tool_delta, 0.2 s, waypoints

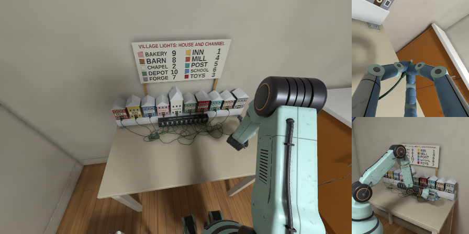R 484 579 488, 71 29 64, 70 -29 -65, 1, tips 0 -12 145, 1 1 139, -11 7 146. Base. Camera 1503, 0 71 70, 100 0 0

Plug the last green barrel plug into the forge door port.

R516486524529504498509t500520487i487492489m523480480 B500500500
